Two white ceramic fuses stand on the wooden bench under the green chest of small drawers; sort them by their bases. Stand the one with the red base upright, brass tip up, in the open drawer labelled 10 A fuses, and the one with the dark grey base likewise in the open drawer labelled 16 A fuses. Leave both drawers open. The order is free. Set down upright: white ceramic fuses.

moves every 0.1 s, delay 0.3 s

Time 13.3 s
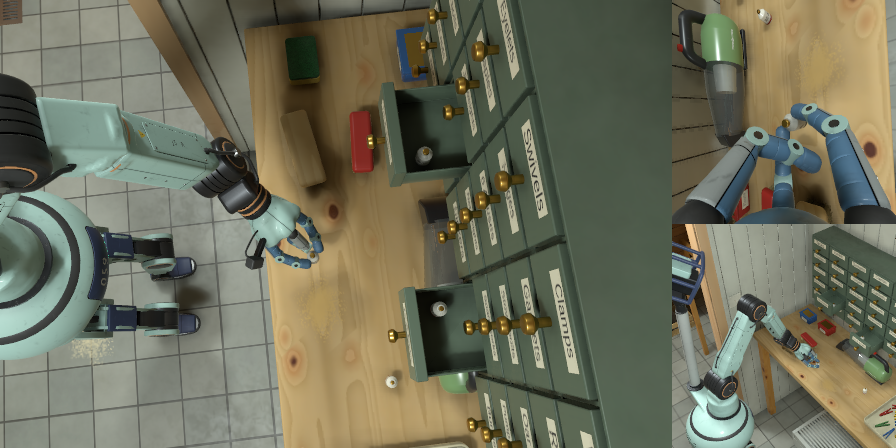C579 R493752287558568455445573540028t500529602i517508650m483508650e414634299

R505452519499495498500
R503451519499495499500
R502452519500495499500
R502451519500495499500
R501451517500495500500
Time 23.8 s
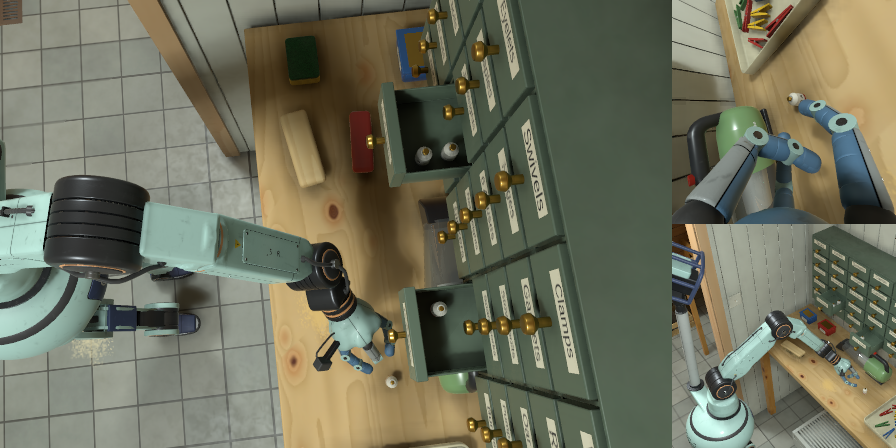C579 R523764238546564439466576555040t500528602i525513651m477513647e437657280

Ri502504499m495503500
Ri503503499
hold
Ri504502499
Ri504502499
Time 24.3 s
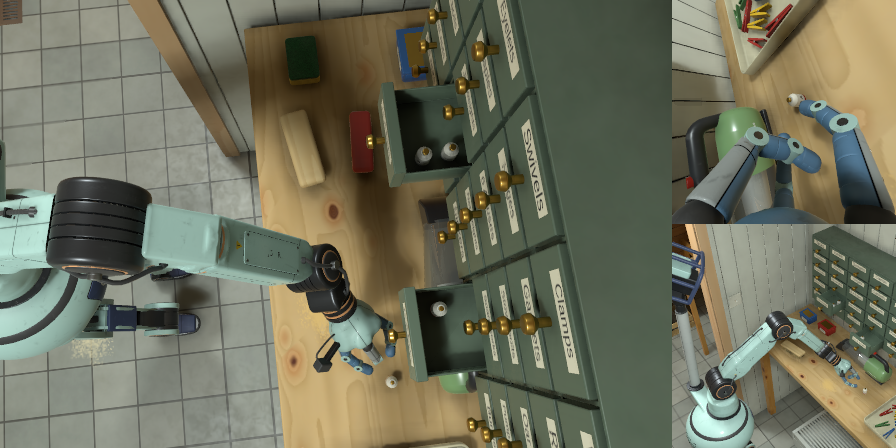C579 R523764238547564439467576555043t500528602i526516651m474515647e437657280

hold
Ri502501499
Ri501500499
Ri500499499
Ri499499499
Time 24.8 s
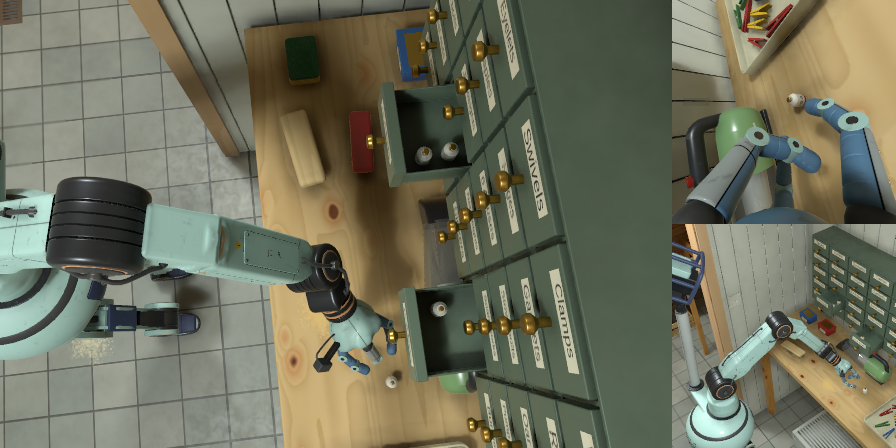C579 R523764238547564439467577555048t500528602i530518649m472516647e437657280

Ri498499498
hold
R501501498i498499499
R504506493
R507512488
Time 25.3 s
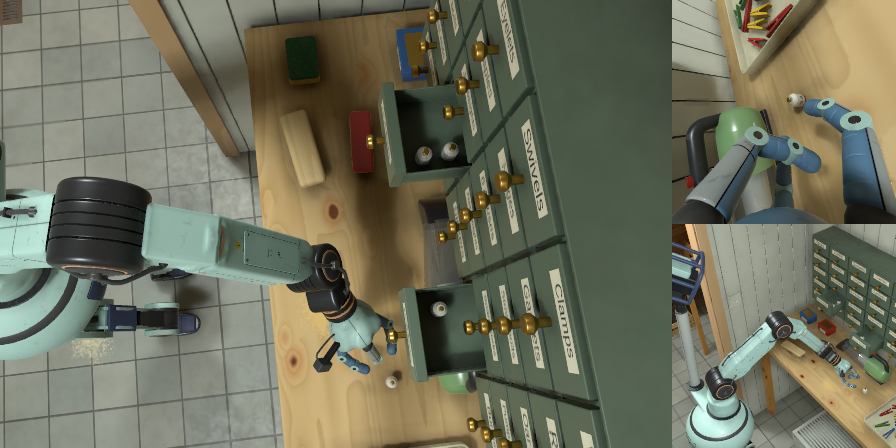C579 R523764238547564439467577555047t500528602i529516647m472516647e437657280

R508515486
R508515486
R507514489
R506512491
R505510493
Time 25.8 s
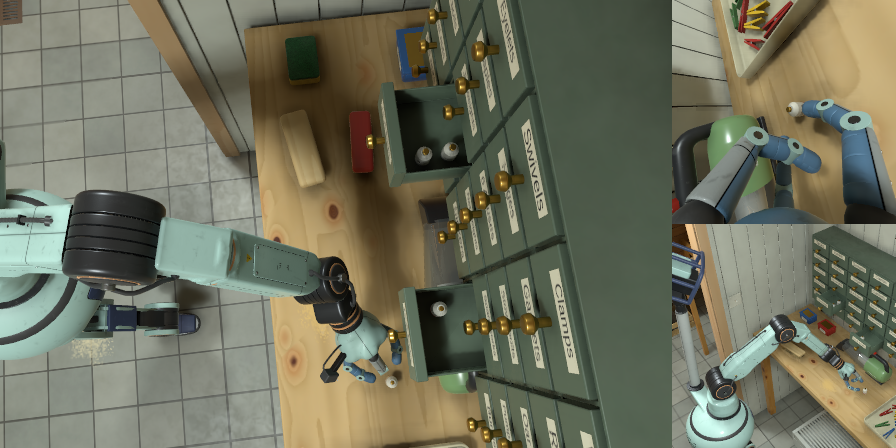C579 R526770232546564439467576555046t500528602i527516647m472516647e441663276

R505507494
R503504497
hold
hold
hold
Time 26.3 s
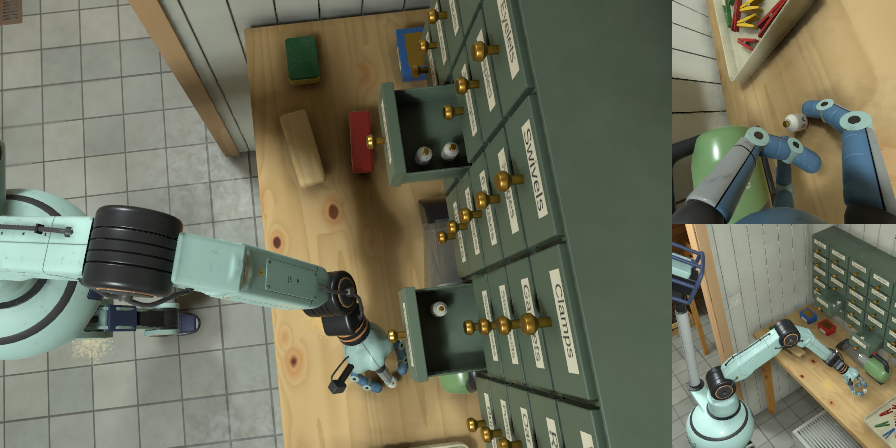C579 R529774228547564439467576555046t500528602i527516647m472516647e443668274

Ri496498500m504498500
Ri496498501m504498501
hold
Ri497498501m504498501
Ri497498501
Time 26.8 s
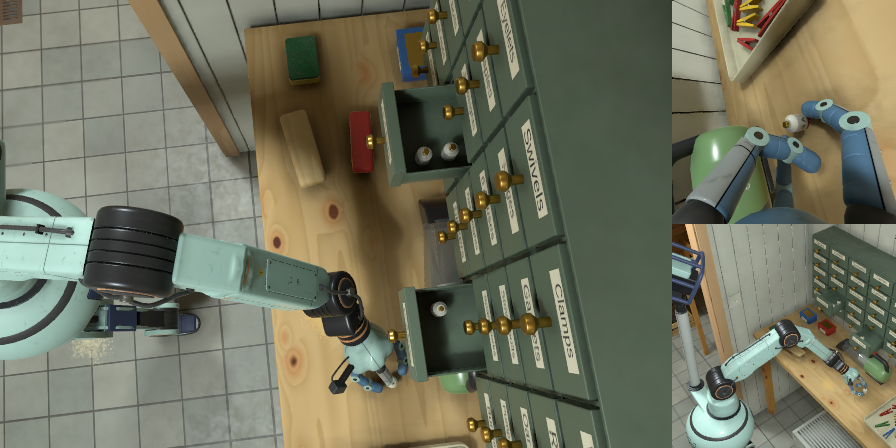C579 R529774228547564439467576555042t500528602i525515647m474515647e443668274

Ri496498501m504498501
Ri496498501m504498501
Ri496498501m504498501
Ri496498501m503498501
Ri495497500m504498501
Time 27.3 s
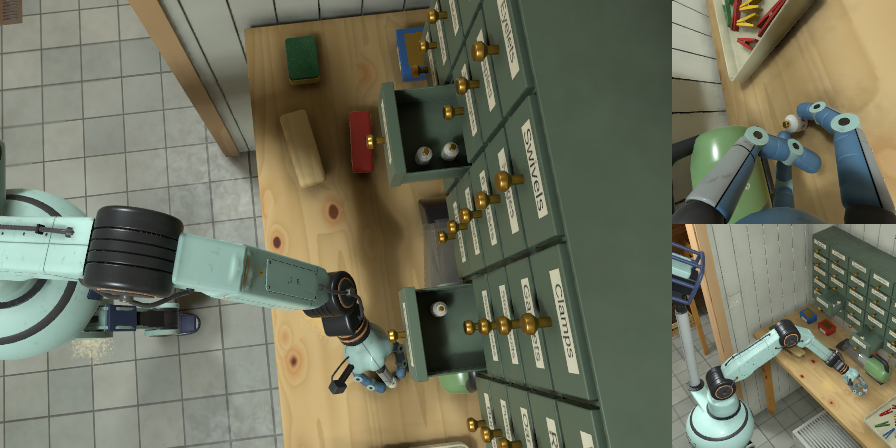C579 R529774228547564439467576555035t500528602i521512649m479512649e443668274

Ri494496499m505497500
Ri493496498m506497499
Ri493496497m507496497
Ri493498497
R500498500m507498498
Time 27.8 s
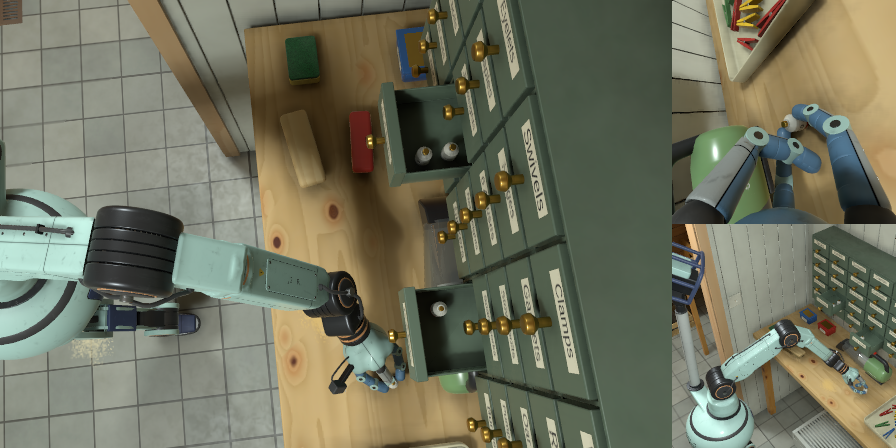C579 R529774228547564439467576555029t500528602i516508650m482509650e443668274

R500489500i494500498m506500498
R500480500
R500473500m507500498
R500472500
R500475500
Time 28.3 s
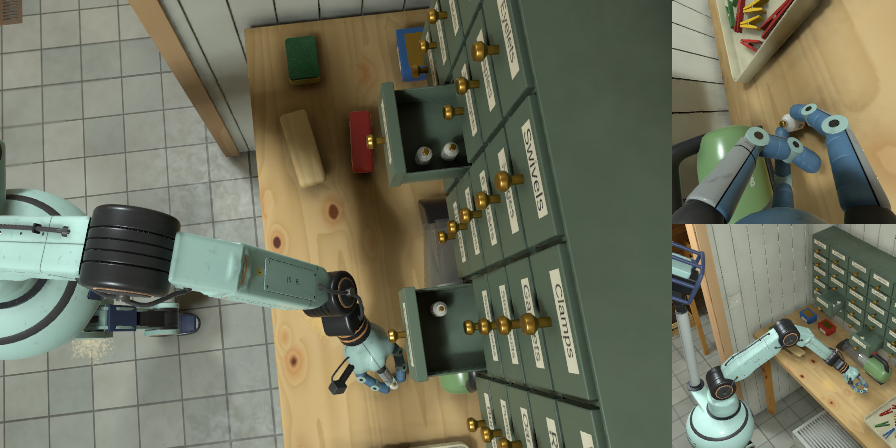C579 R529770228547564439467577555028t500528602i516507649m482508650e441665275

R499481500
R500488499
hold
hold
hold
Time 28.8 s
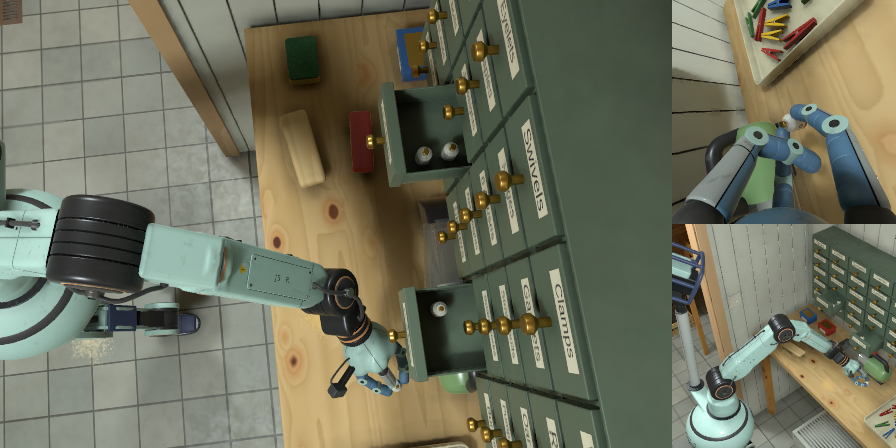C579 R529758228547564439467576555028t500528602i516508649m483509650e437657275

R495488503
R490474506500499501500
R485463508500498501500
R482458508500498501500
R481455509500499501500
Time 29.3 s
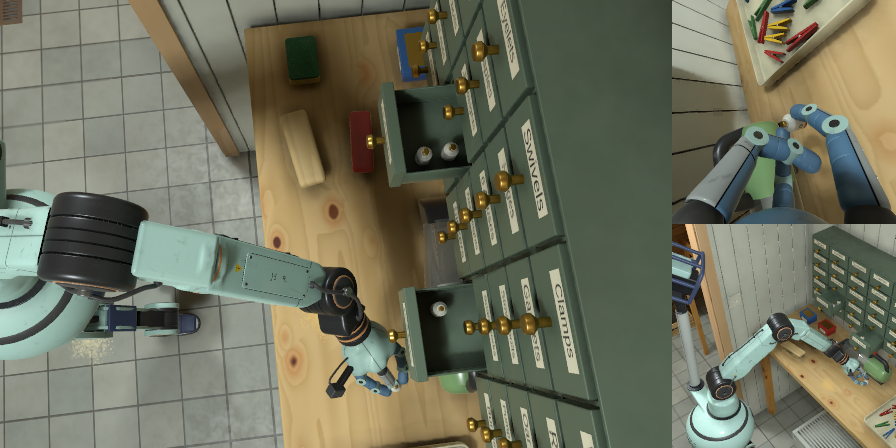C579 R527753230547564439466576555028t500528602i516508649m483509650e434653276

R481453511500499501500
R482453512500498500500
R483452513
R486451514500499500500
R489451516500499500500
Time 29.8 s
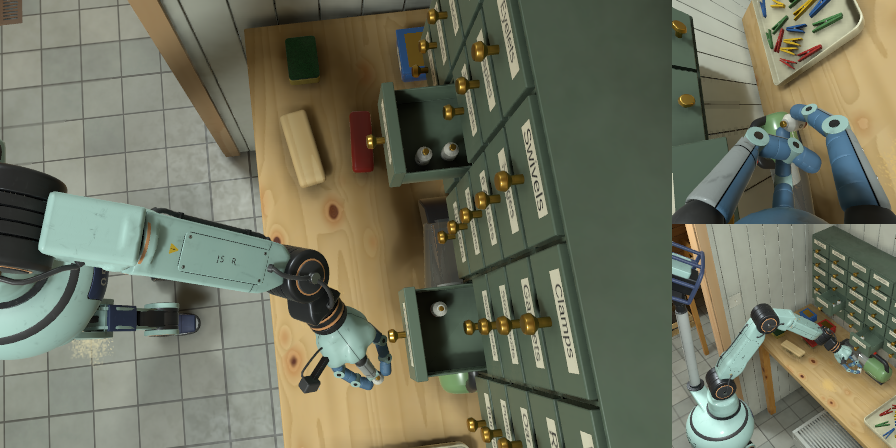C579 R517728235549564441464576554028t500528602i516508649m483509650e417635279

R493451517500499500500
R496452517501499500500
R502455518501498500500
R508462518501498501500
R512477519502498503500
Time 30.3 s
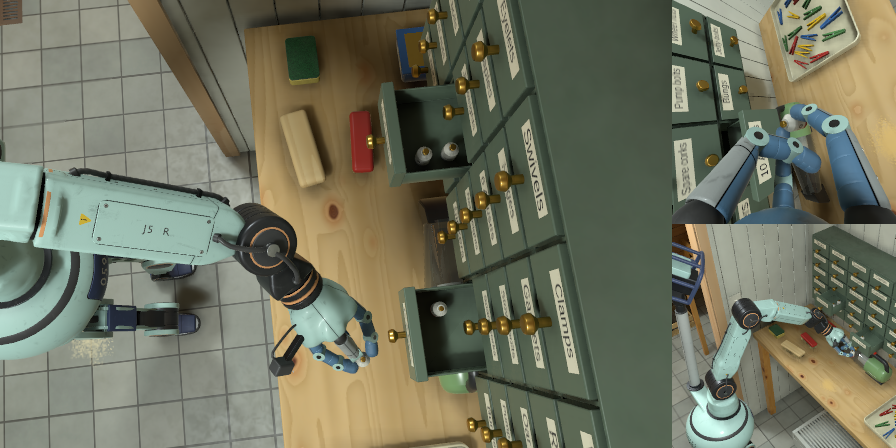C579 R512701244551564443463576553028t500528602i516508649m483509650e400625283

R514491518503498503500
R509499510502499502500
R503500504501499501500
hold
hold
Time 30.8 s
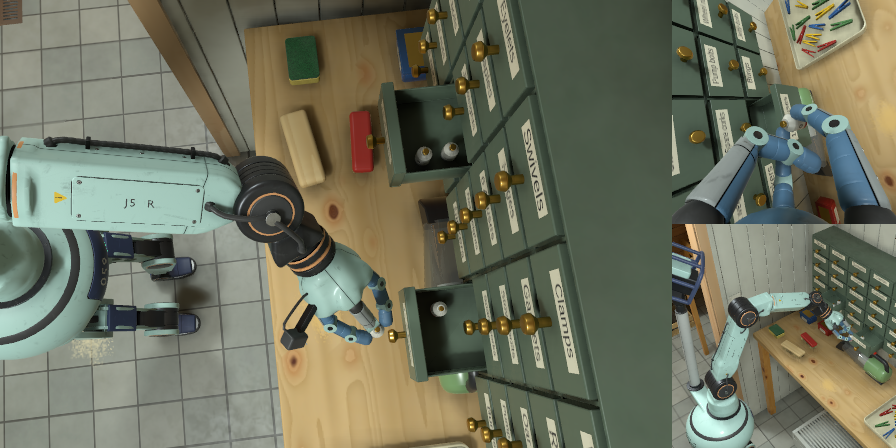C579 R517690253550568447458573554028t500528602i516508649m483509650e401625284

R508502504502496500500
R516505508504491501500
R522505512505488501500
R526503516505485499500
R530499517505483497500
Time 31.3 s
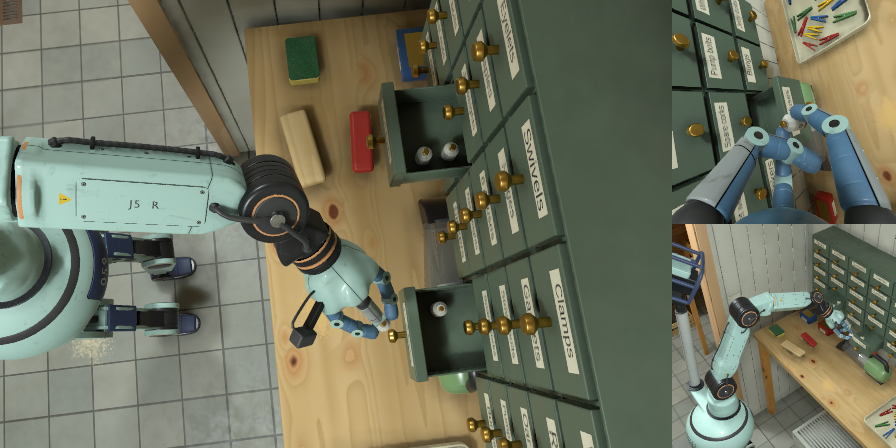C579 R521691255553570453454571554028t500528602i516508649m483509650e402626284

R533496516504483495500
R534495511502483494500
R532496504501485494500
R524505494501491497500
R514514485500496501500
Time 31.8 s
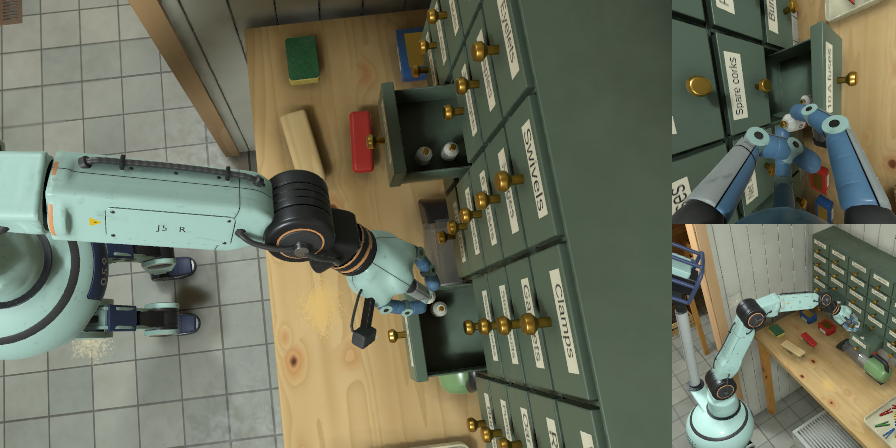C579 R538690264567570476443570543028t500528602i516508649m483509650e410630282

R507516482500499503500
R505515482500500504500
R505513482499500504500
R506511483498500504500
R506509484498501504500
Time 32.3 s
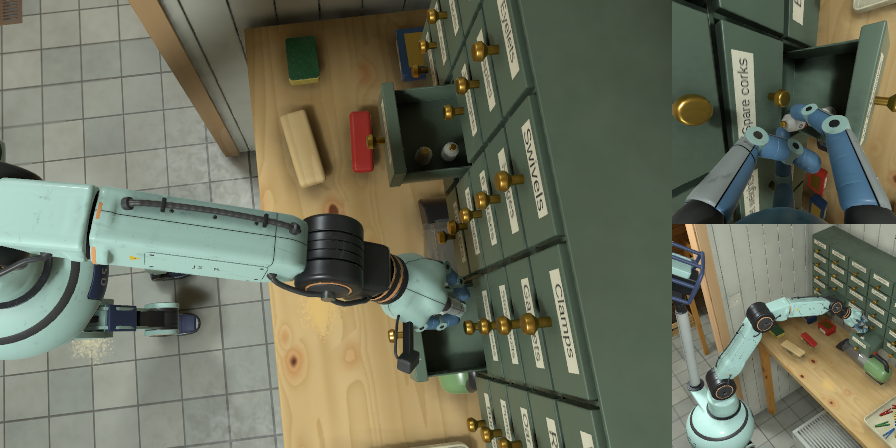C579 R546697257568571482438568539028t500528602i516508649m483509650e418636278

R507508484498501504500
R507507486498501504500
R507508487498502504500
R507509490497505503500
R507509494497507502500
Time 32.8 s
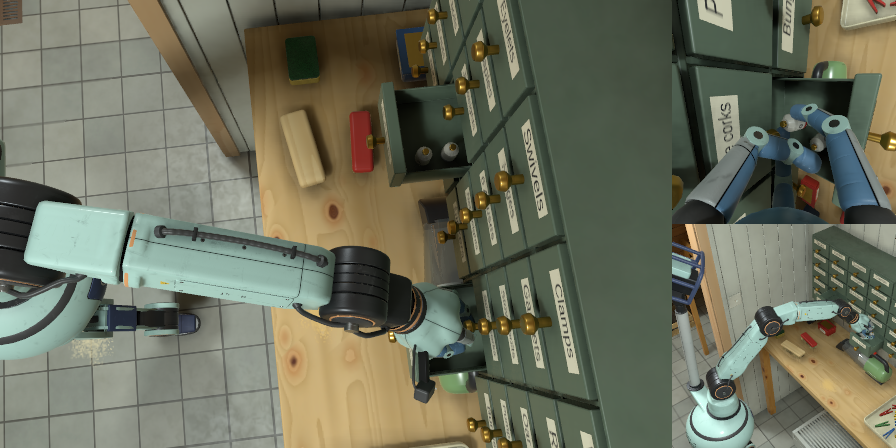C579 R549702248561576479433564537028t500528602i516508649m483509650e425642275

R506508497497508501500
R505507498497508499500
R504506498497508499500
R503505499497508499500
R503504499498507498500
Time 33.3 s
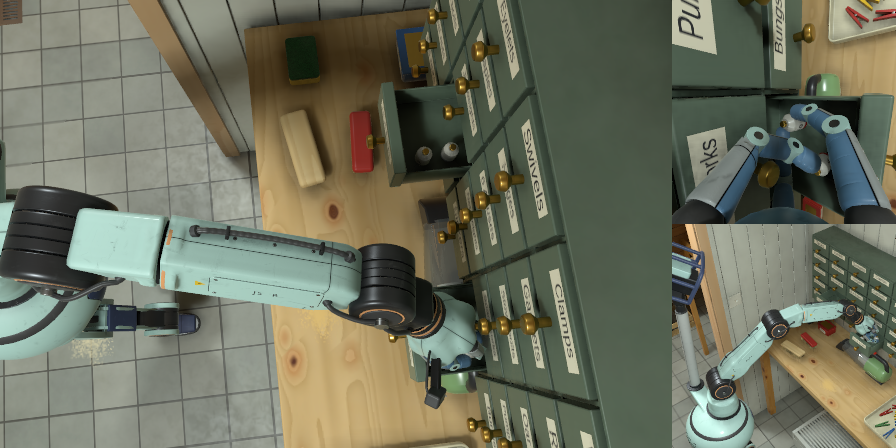C579 R552706245556576468436564542028t500528602i516508649m483509650e431649275

R502504500499506498500
R501504500499506498500
R501504500499507497500
R500504500499506498500
R500504501499505498500
